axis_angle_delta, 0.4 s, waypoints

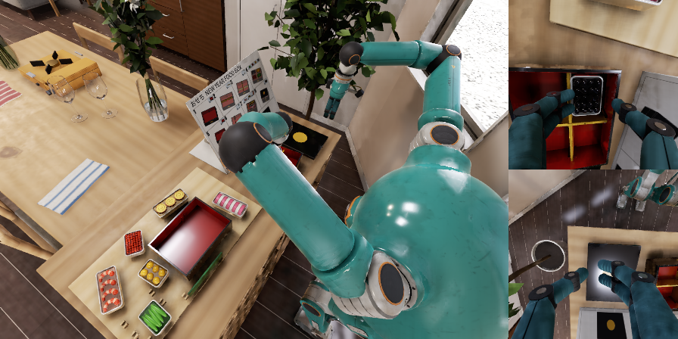R 429 -339 143, -1 0 -100, -24 97 0, 13, tips 0 -16 145, 12 15 147, -12 15 147. L 495 2 61, 17 3 -98, 96 24 18, 53, tips 0 35 145, 12 -35 147, -12 -35 147. Base. Camera 184 463 777, 36 -49 -79, -77 -64 4

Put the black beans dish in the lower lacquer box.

right gripper: 1.3; thumb: 0.0 0.0 0.0; index: 0.0 0.0 0.0; middle: 0.0 0.0 0.0
left position: 0.9 0.0 -0.1; rotation: 0.26 -0.97 0.01 3.2; gripper: 5.3; thumb: 0.0 0.0 0.0; index: 0.0 0.0 0.0; middle: 0.0 0.0 0.0
base: 0.0 0.0 0.0
